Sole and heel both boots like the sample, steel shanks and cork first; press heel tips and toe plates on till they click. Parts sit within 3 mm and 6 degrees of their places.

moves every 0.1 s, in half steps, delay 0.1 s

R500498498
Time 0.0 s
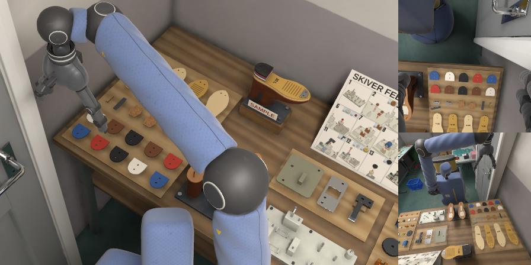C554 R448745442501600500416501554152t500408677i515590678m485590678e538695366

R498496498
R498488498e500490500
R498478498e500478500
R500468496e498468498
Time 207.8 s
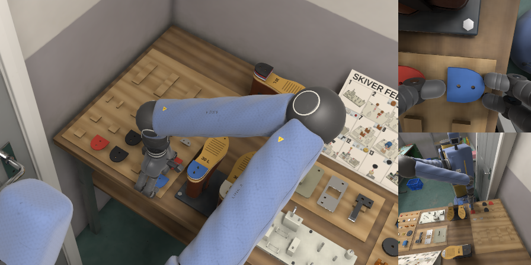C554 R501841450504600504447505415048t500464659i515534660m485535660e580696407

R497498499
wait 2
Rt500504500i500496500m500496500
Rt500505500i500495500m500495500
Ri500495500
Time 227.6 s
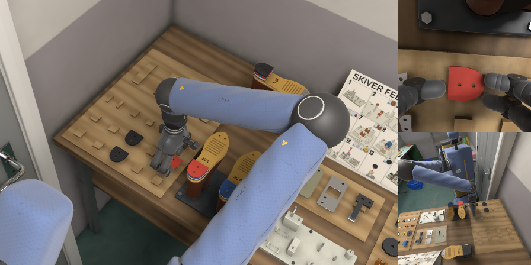C554 R511841469501600500446500416048t500464658i515534660m485535660e583700407

R497500499
hold
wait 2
Rt500504500i500495500m500495499
hold
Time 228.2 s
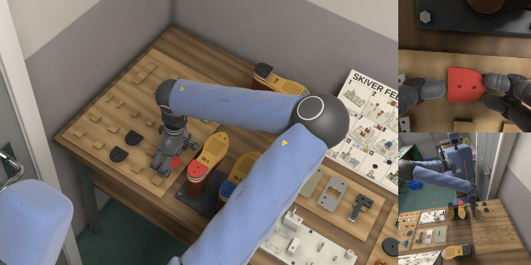C554 R511841469501600500446500416048t500464658i515534660m485535660e583701407

Rt500504500i500495500m500495500
Rt500506500i500495500m500495500
Rt500504499i500498499m500498499
Rt500507497i500496498m500496498
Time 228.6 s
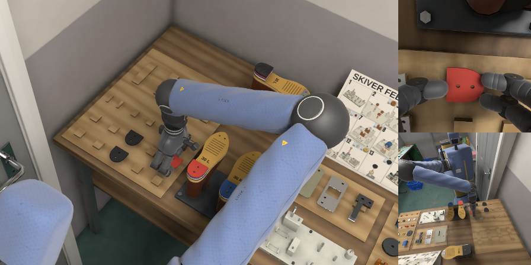C554 R511841469501600500446501416041t500467659i515531661m485531661e583701407

Rt500509496i500493497m500494497
hold
R498494497m500493497
R498486497
R500470496t500509496e500482488
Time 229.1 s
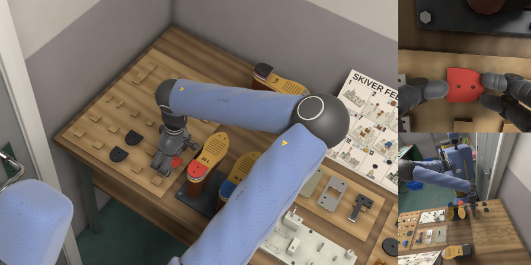C554 R511841469501600500446500416041t500467659i515531660m485531660e583701407

R501454494
R505434490
R511416484
R520406478e513452442
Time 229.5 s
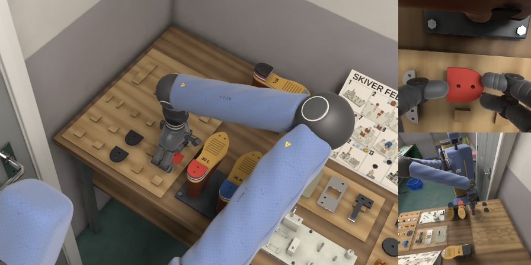C554 R512832467501600500446501416041t500468659i515531660m485531660e584695402

R524398471e514448432
R529402463e523456427
R540412454e531464422
R551430445e540476416
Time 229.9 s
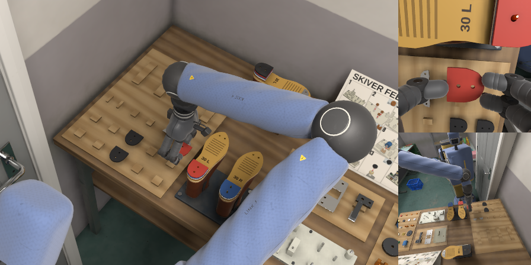C554 R518811461501600501446501416041t500468659i515531660m485531660e588684387

R557448436e548488414
R563464428e553500411
R569482422e558512407
R569498422e558524412
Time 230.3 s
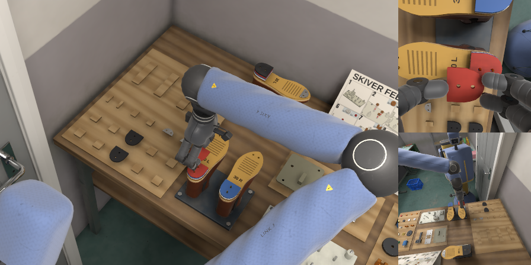C554 R533798446500600501446501416041t500468659i515531660m485531660e602681361

R567508426e557530417
R559514435e550532429
R547514447e540530442
R531512462e528524461
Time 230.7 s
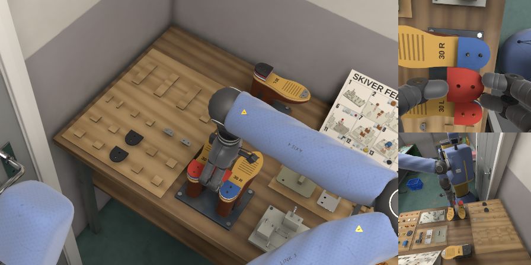C554 R546800432500600501447501416041t500468659i515531660m485531660e611686348

R517508475e519516474
R509504488e510508486
R501502494500502500500
hold
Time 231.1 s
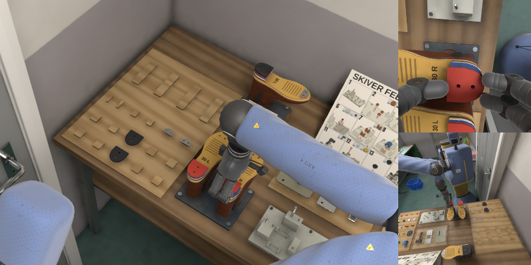C554 R551803426500600501446501416041t500468659i515531660m485531660e615690341

hold
hold
hold
R496502498
R496506498
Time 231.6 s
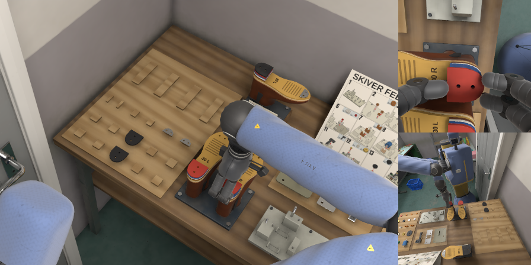C554 R551803426500600501446501416041t500468659i515531660m485531660e615690341

R498506497
R499506498
R497506499
R497506499
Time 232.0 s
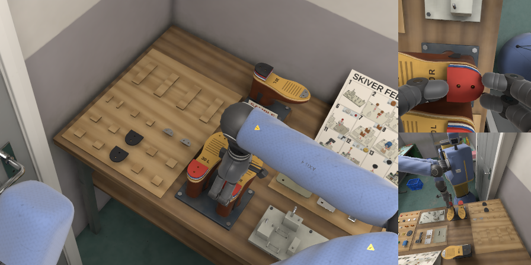C554 R551805426500600501446501416041t500468659i515531660m485531660e616691342

R497506499
R497504499
hold
hold
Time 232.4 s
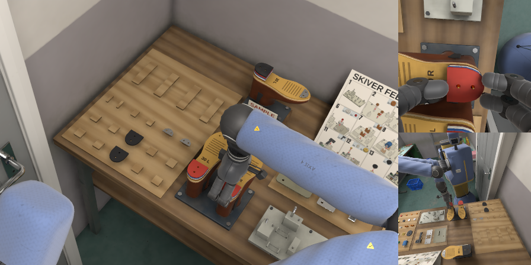C554 R551807426500600501446501416041t500468659i515531660m485531660e616692343

Rt500507497i500494498m500494498
Rt500502499i500498499m500498499
Rt500499500i500501500m500501500
Rt500498500i500502500m500502500
Rt500496500i500504500m500504501
Ri500503500m500503500
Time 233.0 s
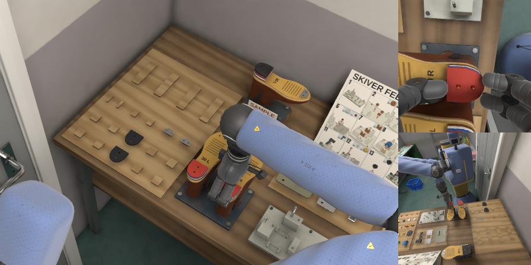C554 R551807426500600501446501416044t500466659i515532660m485533660e616692343

Rt500498500
hold
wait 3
R494492501
R486484504
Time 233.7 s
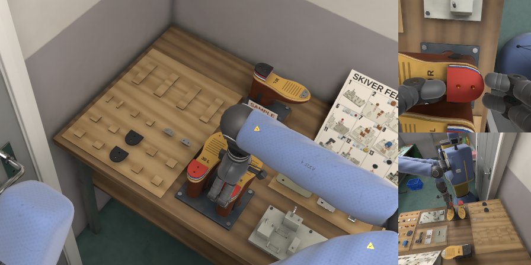C554 R551806426500600501446501416048t500464659i515535660m485535660e616691343

R474474511
R462468519e474472523
R445464529
R431466536
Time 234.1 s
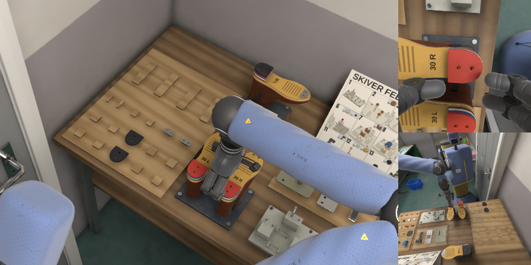C554 R545801429501600501446501416049t500464659i515535660m485535660e612687346

R419476543e456470565
R414490547e449474574
R410508549e450486583
R412524548e452498589
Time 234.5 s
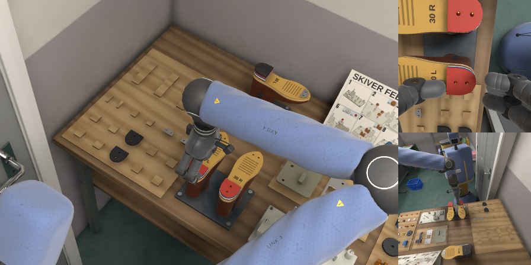C554 R527798439501600500446501416049t500464659i515535660m485535660e600679361

R412536548e453506591
R414544547501498502500e451516592
R415548546e450522590
R415550546e448526591
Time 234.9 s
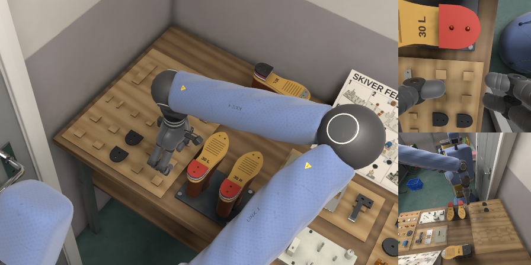C554 R508806450501600500446500416049t500464659i515535660m485535660e587678382

R415550546e446528590
R415550546e444530584
R417552545e440534582
R417552545e440538577
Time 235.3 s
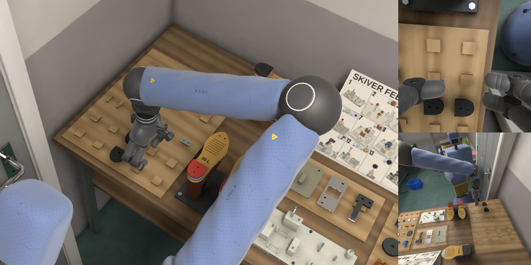C554 R490818460501600500446500416049t500464659i515535660m485535660e572683402

R421548544e440538570
R427544538e445536563
R440536533e453532550
R455526526e467526537
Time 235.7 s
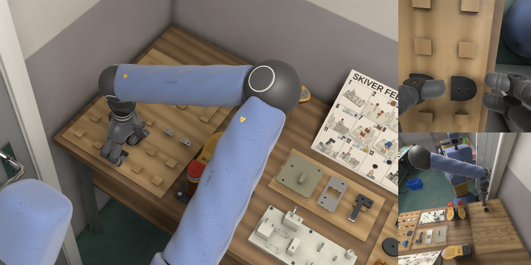C554 R473829469501600500446500416049t500464659i515535660m485535660e557690418

R469518515e480520524
R481510507
R490504504
hold
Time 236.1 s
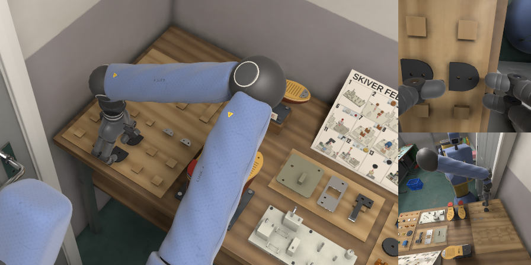C554 R467833472500600500446500416049t500464659i515535660m485535660e551694424

hold
hold
R497502499
R500510500
R500520500
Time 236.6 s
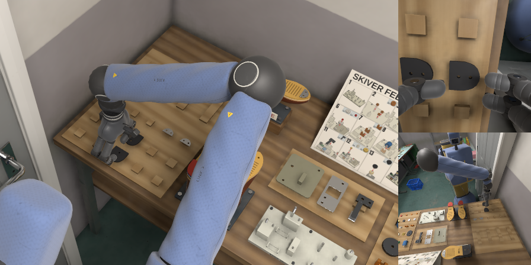C554 R467833472500600500446500416049t500464659i515535660m485535660e551694424

R500526500
R498526501500498500500
R497524499
R499516498
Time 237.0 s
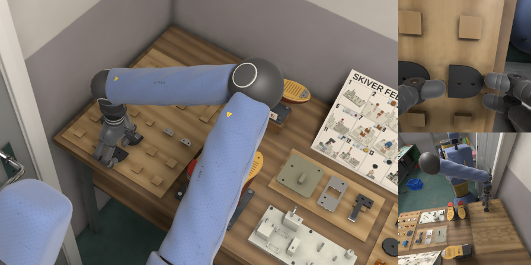C554 R467839473500600500447500415049t500464659i515535660m485535660e551698426

R499506498
hold
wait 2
Rt500505500i500495500m500495500
hold
